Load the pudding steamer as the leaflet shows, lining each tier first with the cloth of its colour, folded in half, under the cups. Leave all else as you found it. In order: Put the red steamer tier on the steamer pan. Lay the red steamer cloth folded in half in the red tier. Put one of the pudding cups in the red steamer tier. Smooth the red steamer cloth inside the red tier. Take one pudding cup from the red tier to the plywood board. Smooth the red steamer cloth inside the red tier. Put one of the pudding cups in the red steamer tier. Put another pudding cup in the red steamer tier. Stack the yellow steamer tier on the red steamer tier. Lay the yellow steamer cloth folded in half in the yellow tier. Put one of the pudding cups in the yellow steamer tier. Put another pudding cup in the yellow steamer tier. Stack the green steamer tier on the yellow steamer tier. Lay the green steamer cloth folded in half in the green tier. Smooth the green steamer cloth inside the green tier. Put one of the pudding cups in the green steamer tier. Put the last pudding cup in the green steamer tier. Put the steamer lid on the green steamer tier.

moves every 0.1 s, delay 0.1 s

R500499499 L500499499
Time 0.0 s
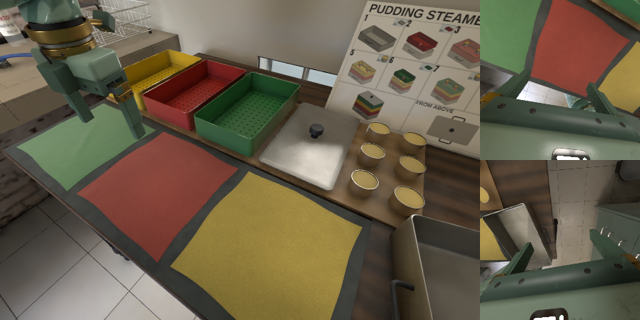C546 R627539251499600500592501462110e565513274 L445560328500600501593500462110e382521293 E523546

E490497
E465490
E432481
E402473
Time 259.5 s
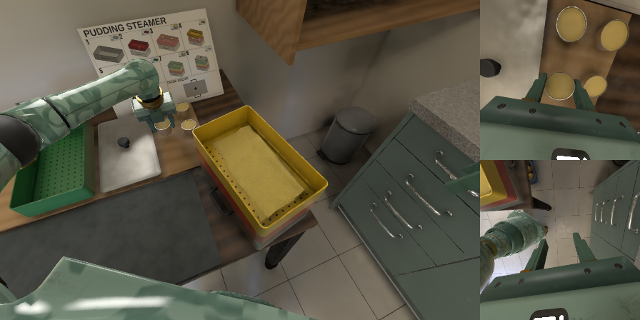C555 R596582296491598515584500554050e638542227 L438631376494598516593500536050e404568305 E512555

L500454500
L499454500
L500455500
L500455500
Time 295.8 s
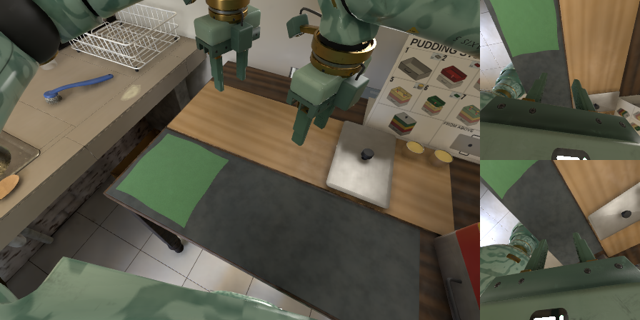C555 R532572315500600500575500566050e596532287 L497572350500600500575500566049e431531320 E512555

B513533568
B512530562
B510526554
B509521543
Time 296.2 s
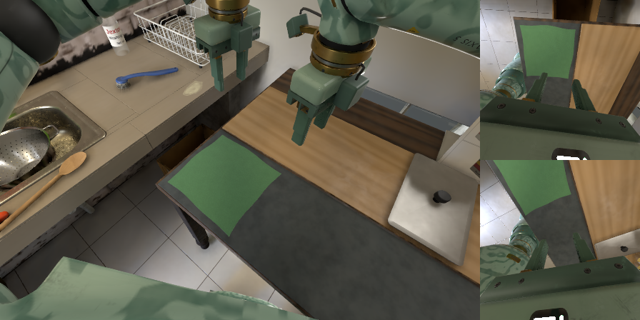C555 R532572314500600500575500566050e597532287 L497572350500600500575500566049e432531320 E512555

B507515531
B504509518
hold
hold
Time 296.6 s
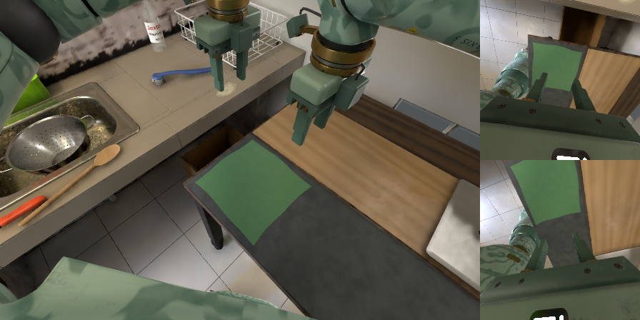C555 R532572314500600500575500566050e597532287 L497572350500600500575500566049e432531320 E512555

hold
hold
hold
hold
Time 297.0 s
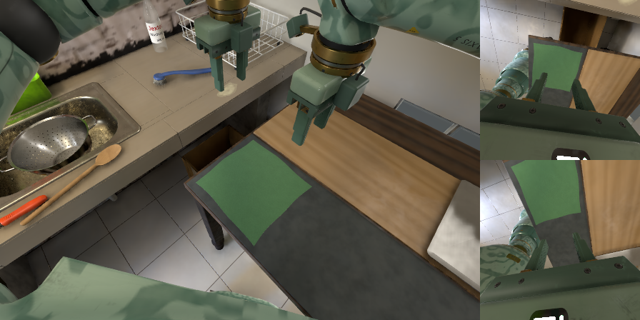C555 R532572315500600500575500566050e597532287 L497572350500600500575500566049e431531321 E512555

hold
R499509499 L500509499
R498520498 L499520499
R498532497 L498532498
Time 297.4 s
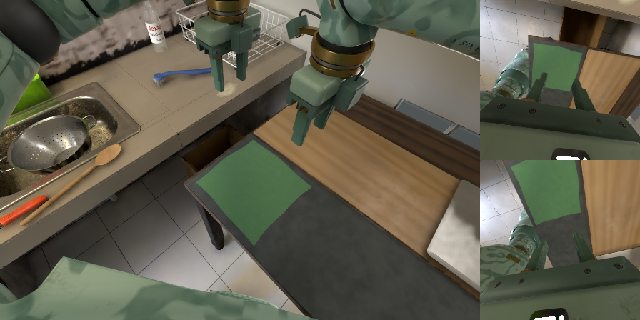C555 R532573315500600500575500566050e597533288 L497573350500600500575500566049e431532321 E512555

R498540497 L498540497
R497544496500499500500e499539498 L498544498500499500500
R497544496e498540496 L498544498
R497544497e498537494 L498543497
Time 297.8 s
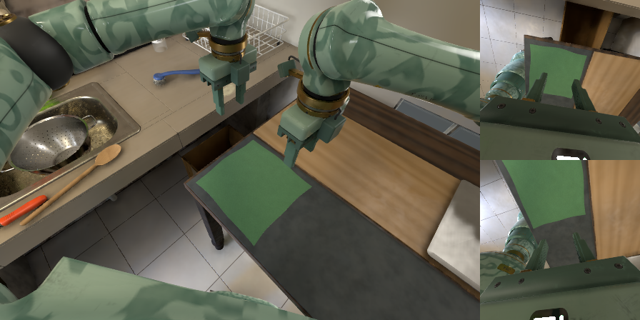C555 R531590313500600500575500566050e596546287 L496590350500600500575500566049e430542321 E512555

R497543497e497535492 L498543497
R496543496e496535490 L497544498
R497543496501499500500 L498543498
R497540496 L498539497
